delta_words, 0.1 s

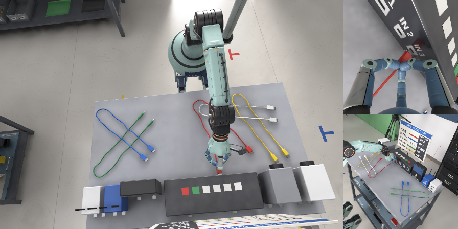R 133 909 144, 0 81 -58, -88 -28 -39, 1, tips 0 -10 133, 5 3 130, -8 7 133. Base. Camera 948, -6 92 39, 100 7 0

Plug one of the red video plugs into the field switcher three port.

R near 2 close 1t500507496i496498497m507494494
